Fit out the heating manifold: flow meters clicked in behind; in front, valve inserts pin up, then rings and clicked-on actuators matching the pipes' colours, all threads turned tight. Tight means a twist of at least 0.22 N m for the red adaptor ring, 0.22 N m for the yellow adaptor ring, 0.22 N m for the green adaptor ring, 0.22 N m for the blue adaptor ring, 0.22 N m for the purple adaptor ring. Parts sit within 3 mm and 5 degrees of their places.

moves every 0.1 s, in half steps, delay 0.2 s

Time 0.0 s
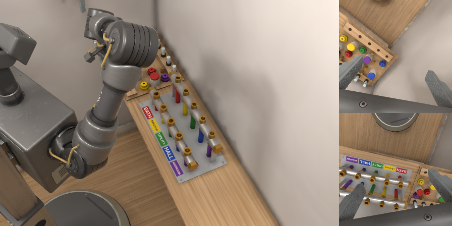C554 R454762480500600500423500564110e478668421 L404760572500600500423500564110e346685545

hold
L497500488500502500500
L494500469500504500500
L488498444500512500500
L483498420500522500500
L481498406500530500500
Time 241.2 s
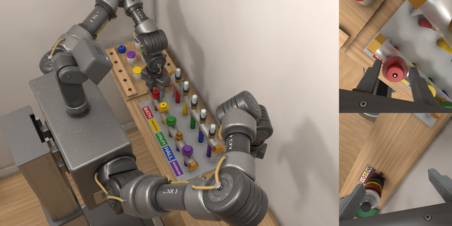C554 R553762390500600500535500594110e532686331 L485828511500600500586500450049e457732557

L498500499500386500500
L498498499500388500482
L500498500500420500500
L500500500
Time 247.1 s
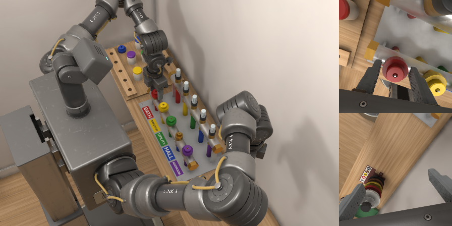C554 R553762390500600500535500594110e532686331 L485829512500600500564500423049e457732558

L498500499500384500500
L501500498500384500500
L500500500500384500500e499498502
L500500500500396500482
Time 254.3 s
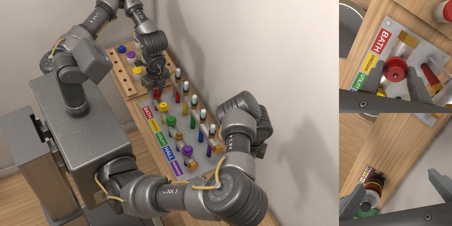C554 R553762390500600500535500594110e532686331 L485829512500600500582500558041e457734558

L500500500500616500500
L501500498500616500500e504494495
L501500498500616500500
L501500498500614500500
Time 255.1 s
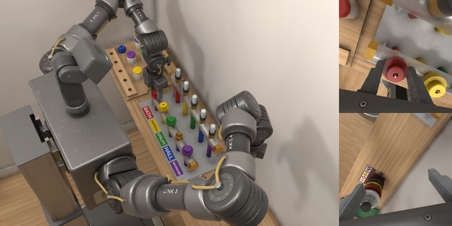C554 R553762390500600500535500594110e532686331 L485829512500600500549500413041e457733558

L501500498500616500500
L501500498501616498500e504494495
L501500498501614498500
L501500498500614500500
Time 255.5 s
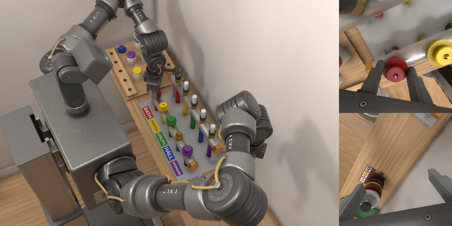C554 R553762391500600500535500594110e532686331 L485829512500600500467500405041e457733558

L501500498501614498500
L501500498501616498500e501496498
L501498498501606498500
L501498498501592498500
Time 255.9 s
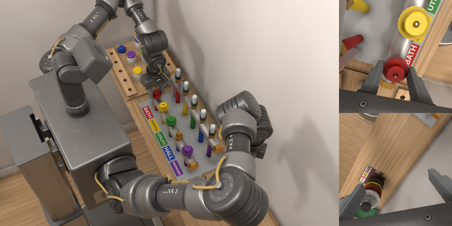C554 R553762390500600500535500594110e532686331 L485829512500600500408500460041e457732557

L501498498501574498500
L501498498500558500500
L500500500500536500500
hold
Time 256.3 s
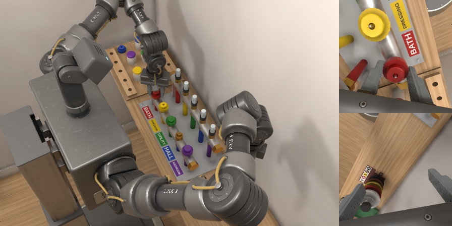C554 R553762390500600500535500594110e532686331 L485829511500600500403500526040e457731557

hold
L500500500500504500513
hold
hold
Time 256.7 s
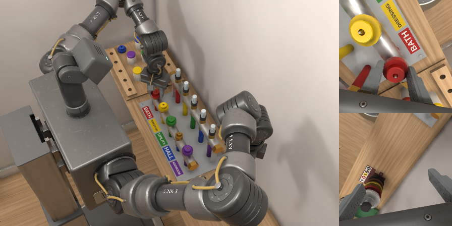C554 R553762390500600500535500594110e532686331 L485829511500600500408500539040e457732557

hold
hold
hold
hold
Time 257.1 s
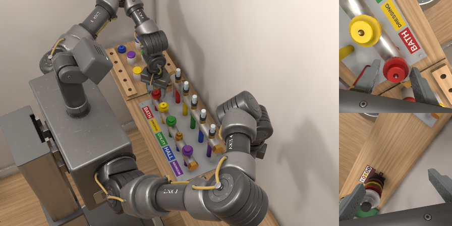C554 R553762390500600500535500594110e532686331 L485829511500600500409500541053e457732557

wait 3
L497484501
L497468501
L498458504e485462500
L495460511e476464505
L485472535500490500500e453478521
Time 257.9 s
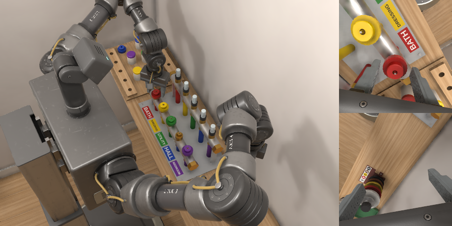C554 R553762390500600500535500594110e532686331 L485826512500600500409500541053e456729557

L471490561500476500500e431498537
L456506590500448500500e406514550
L449516604500422500500e392524551
L447520610500406500500e389528543
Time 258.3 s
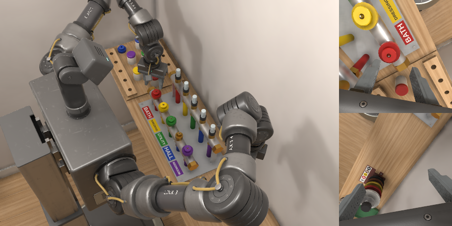C554 R553762390500600500535500594110e532686331 L482820518500600500406500533053e447725561

L446520612500398500500e386530535
L447520610500398500500e392530526
L447520610500400500500
L446520612502400501500
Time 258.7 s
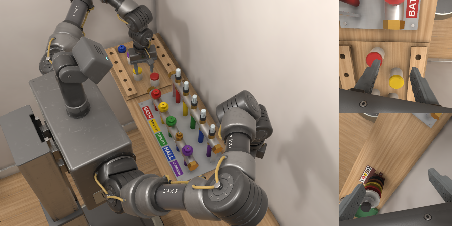C554 R553762391500600500535500594110e532686331 L471824541500600500405500470053e423730570

L446520612502400501500
L446520612502398501500
L447520610500400500500
L446520612500398500500e453518497
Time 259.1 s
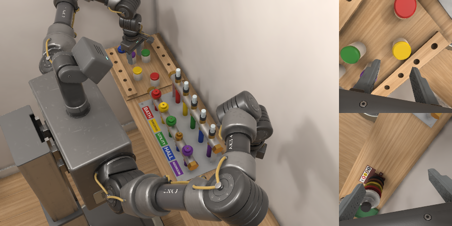C554 R553762390500600500535500594110e532686331 L459828564500600499450500413053e403737573

L449518611502404501500e469510497
L455518601502424501500
L462520586502448501500
L474522558502474501500
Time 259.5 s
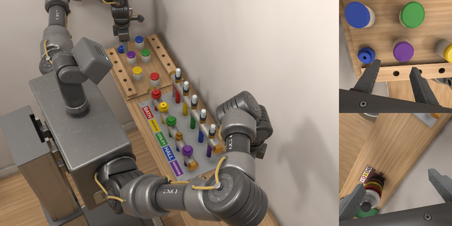C554 R553762390500600500535500594110e532686331 L447833587500600499520499402053e393742572

L486522536502490501500
L496514514
hold
hold
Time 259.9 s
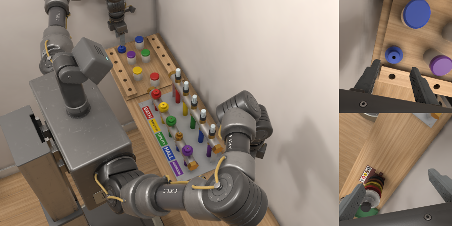C554 R553762391500600500535500594110e532686331 L441837600500600499544499410053e393744572

hold
hold
hold
hold
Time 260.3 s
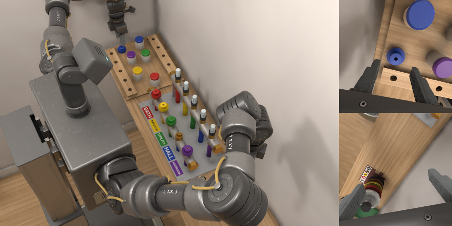C554 R553762390500600500535500594110e532686331 L441838601500600500544500410053e393744573

L503498499
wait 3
L498518499
L497536497
L496552498
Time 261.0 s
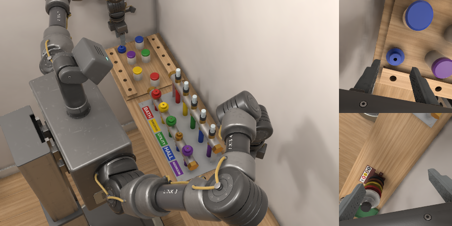C554 R553762390500600500535500594110e532686331 L441838601500600500544500410053e393744573

L500556500501500498500
L500552500
L500544500e507528503
L500526500e504520502
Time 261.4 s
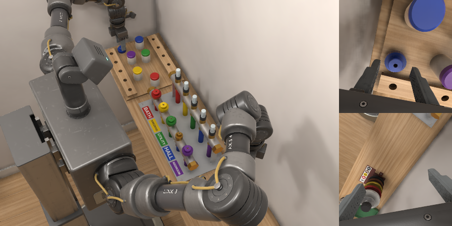C554 R553762390500600500535500594110e532686331 L441847601500600500544500410053e395748573

Le499512502
hold
L498498499
hold
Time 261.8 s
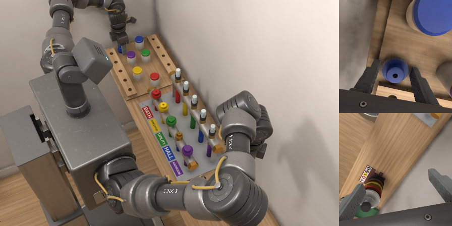C554 R553762390500600500535500594110e532686331 L441853601500600500544500410053e396752573

L500500500500500500478
L500500500
hold
hold
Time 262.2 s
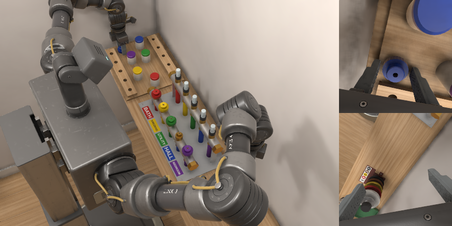C554 R553762390500600500535500594110e532686331 L441853601500600500544500410053e396752573

hold
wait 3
L500484500
L501466498
L502448495
